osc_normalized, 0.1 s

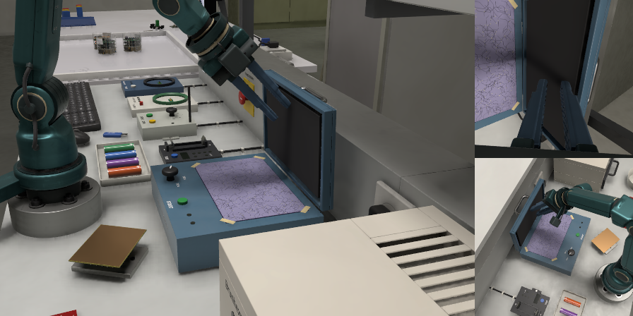R 323 180 942, 48 48 -74, 52 52 68, 18. Camera 636 -537 1181, -44 81 -39, 88 47 0

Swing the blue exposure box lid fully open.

[0.017, 0.019, 0.000, 0.000, 0.000, 0.000, 0.55]
